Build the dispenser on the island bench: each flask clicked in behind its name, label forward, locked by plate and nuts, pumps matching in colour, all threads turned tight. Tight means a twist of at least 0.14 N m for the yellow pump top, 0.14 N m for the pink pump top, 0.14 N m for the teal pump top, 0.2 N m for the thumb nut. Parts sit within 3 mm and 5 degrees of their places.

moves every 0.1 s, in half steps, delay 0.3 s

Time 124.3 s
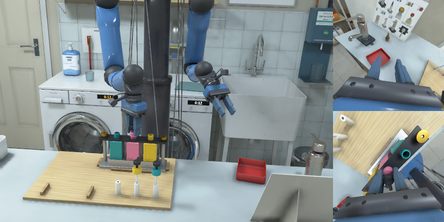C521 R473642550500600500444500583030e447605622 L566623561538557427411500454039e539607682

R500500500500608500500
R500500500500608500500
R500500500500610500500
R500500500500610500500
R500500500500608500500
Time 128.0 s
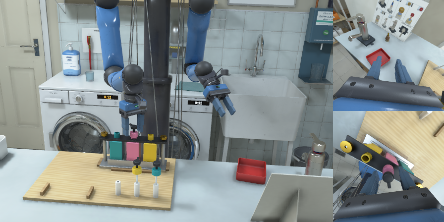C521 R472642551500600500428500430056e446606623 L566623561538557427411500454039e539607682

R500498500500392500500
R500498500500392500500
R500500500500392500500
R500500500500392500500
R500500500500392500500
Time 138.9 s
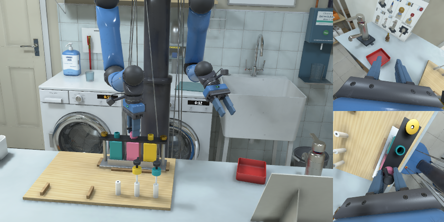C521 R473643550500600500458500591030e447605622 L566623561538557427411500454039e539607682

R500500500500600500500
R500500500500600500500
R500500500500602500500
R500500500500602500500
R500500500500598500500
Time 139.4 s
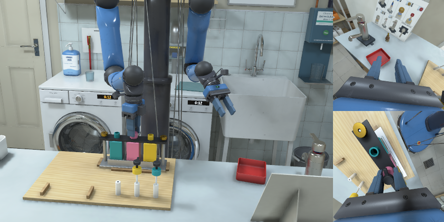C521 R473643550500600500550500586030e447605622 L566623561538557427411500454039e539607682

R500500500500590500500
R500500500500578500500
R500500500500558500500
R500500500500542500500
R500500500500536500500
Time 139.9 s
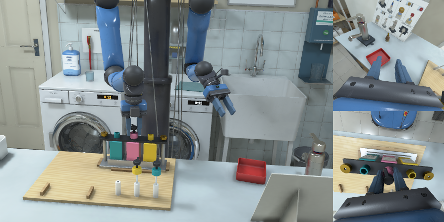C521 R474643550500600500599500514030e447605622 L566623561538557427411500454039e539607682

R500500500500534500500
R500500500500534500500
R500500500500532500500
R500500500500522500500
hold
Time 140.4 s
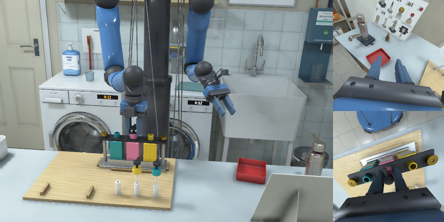C521 R474643550500600500597500476030e447605622 L566623561538557427411500454039e539607682

hold
R500500500500502500519
hold
hold
hold
hold
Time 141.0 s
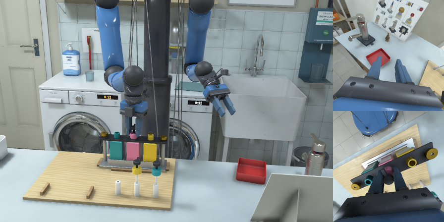C521 R474643550500600500594500465029e447605622 L566623561538557427411500454039e539607682

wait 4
R500498500
hold
R500492500496500501500
R499484498489500504500
R498470494479496508500
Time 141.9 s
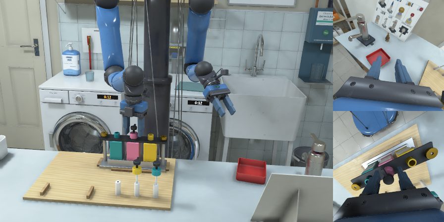C521 R474643550500600500593500464048e447605622 L566623561538557427411500454039e539607682

R497456493475490512500
R498440490470476516500
R499430485469460519500
R500422483476444520500
R501416480481430524500
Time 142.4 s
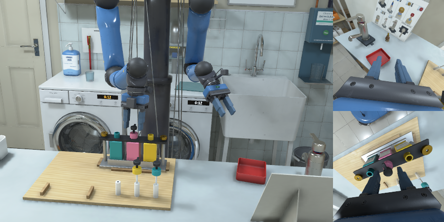C521 R473633548492598480596502473048e447607627 L566623561538557427411500454039e539607682

R502420478486422529500
R504426471487420533500
R506440459488422537500
R508456448489422538500
R511472434488424541500
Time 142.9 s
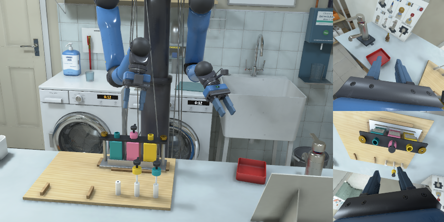C521 R474611542492590456590526536048e449606625 L566623561538557427411500454039e539607682

R513484422487426544500
R513494418488426546500
R513500418486428548500
R514510424483430551500
R511522434482430554500
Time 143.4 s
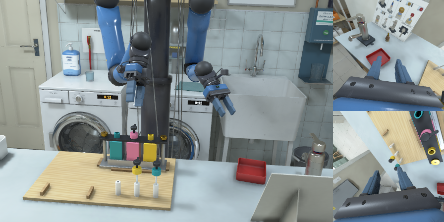C521 R477604523495581442529557577048e452602617 L566623561538557427411500454039e539607682

R510538447483432556500
R508556460483432560500
R505574474480434565500
R502584484480436565500
R502588489481438567500
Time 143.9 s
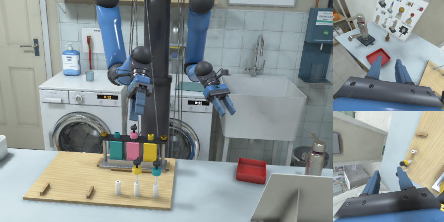C521 R479610507498570429456563564048e452601615 L566623561538557427411500454039e539607682

R503584490480444565500
R502574493482454558500
R502560495485464549500
R501542497489474532500
R502526499495484519500
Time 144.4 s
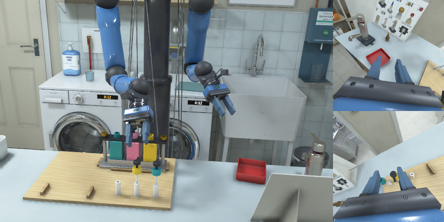C521 R480632502502556417403522513048e448605624 L566623561538557427411500454039e539607682

R500512500497494510500
hold
hold
R500508496
R500516489
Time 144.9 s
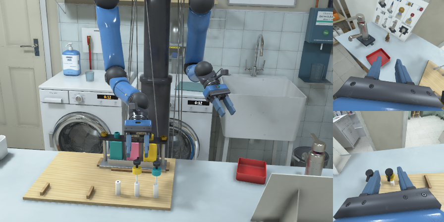C521 R480640501504551414400500495048e447606625 L566623561538557427411500454039e539607682

R500528483
R500536478
R500538478
R502532482
R501522491
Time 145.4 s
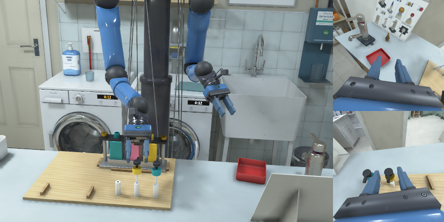C521 R481646498504551414400500496048e448604622 L566623561538557427411500454039e539607682

R501510497
R500504500
hold
hold
R500500500502500499460
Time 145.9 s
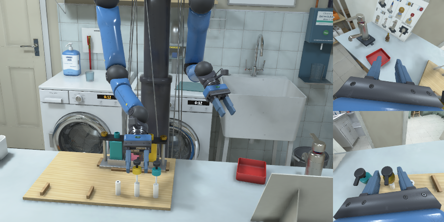C521 R481651495504551414400500496048e449603618 L566623561538557427411500454039e539607682

R500500500500500500460
R500500500500500500460
hold
hold
R500498500500500500466
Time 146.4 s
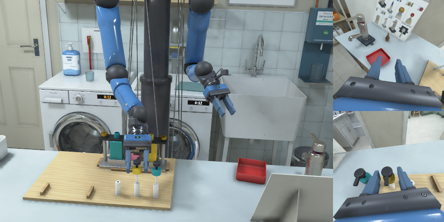C521 R481651495504551414400500495048e449602618 L566623561538557427411500454039e539607682

hold
hold
hold
R500492500
R500482500
R500464500
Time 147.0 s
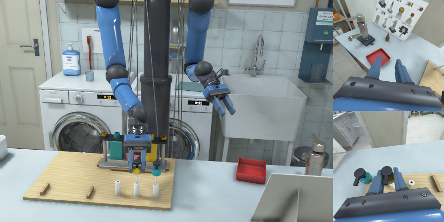C521 R481651495504551414400500495030e449602618 L566623561538557427411500454039e539607682

R499446503
R499428503
R502418506
R505414518
R506418532
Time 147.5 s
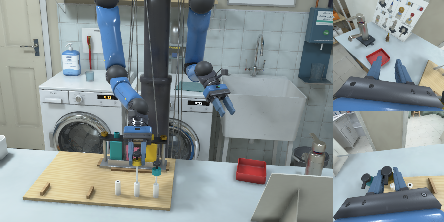C521 R481642495504551414400500495030e449603619 L566623561538557427411500454039e539607682

R509424550
R513432566
R513452579
R515470589
R518484596500502500500
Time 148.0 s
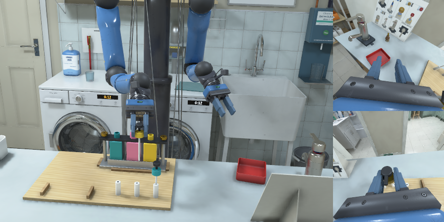C521 R482619504504551414400500495029e448606625 L566623561538557427411500454039e539607682

R519496600
R519502600
R517504594
R512506577
R510508554
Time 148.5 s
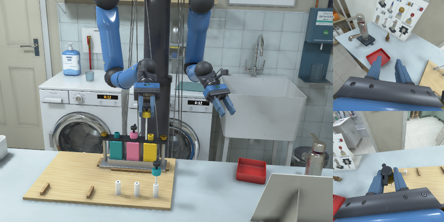C521 R487613530504551414400500496029e444611641 L566623561538557427411500454039e539607682

R507508529
R502506512
hold
hold
hold
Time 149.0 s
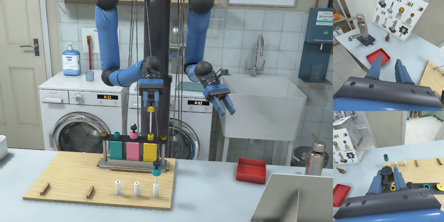C521 R490615546503551414400500496029e438613652 L566623561538557427411500454039e539607682

hold
R500506500502500499500
R501514497504500499500
R500528496
R499542496503498501500
R499556498504498500500
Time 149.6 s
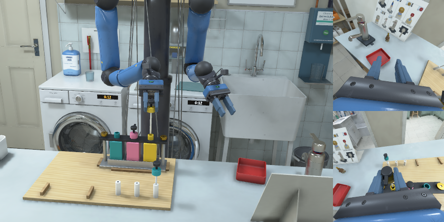C521 R490616546504552415400501496029e438613652 L566623561538557427411500454039e539607682

R499568498506500500500
R499570498
R499562498504500500500
R500544500
R501524502
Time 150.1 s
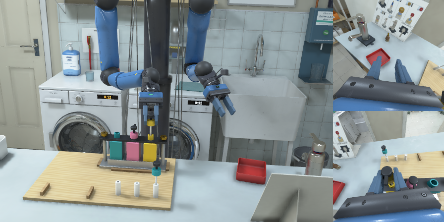C521 R490631545504555417400501496029e437613653 L566623561538557427411500454039e539607682

R501510502
hold
hold
hold
R500500500
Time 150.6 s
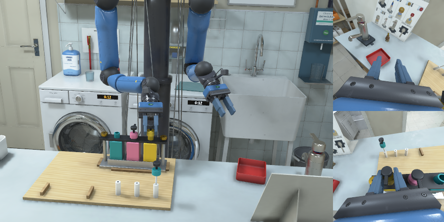C521 R490639545504557418400501496029e436613654 L566623561538557427411500454039e539607682

R501502502
R501504502
R500504504
R500504506
R498504507500500500500
R500502504497500499500
R500504504496500500500
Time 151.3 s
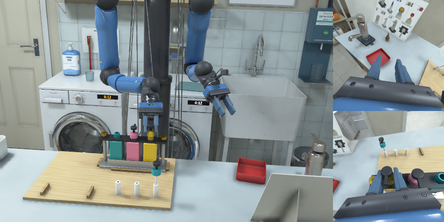C521 R490640545504557418400501496029e436613654 L566623561538557427411500454039e539607682

R499502503496500500500
R500502500496500500500
hold
hold
hold
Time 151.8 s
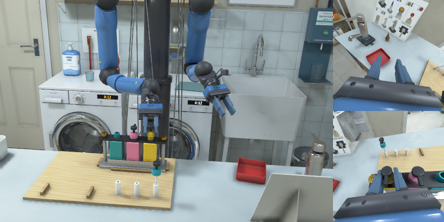C521 R490641546505554416400501495029e435613655 L566623561538557427411500454039e539607682

R500502500500500500517
R500504500
hold
hold
hold
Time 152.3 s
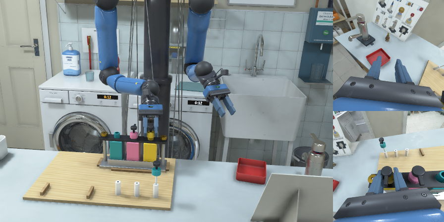C521 R490641546504553415400501496029e435613656 L566623561538557427411500454039e539607682

R500498500
R500492500504500500500
R499484503513502499500
R499472503523502500500
R499462503532502500500
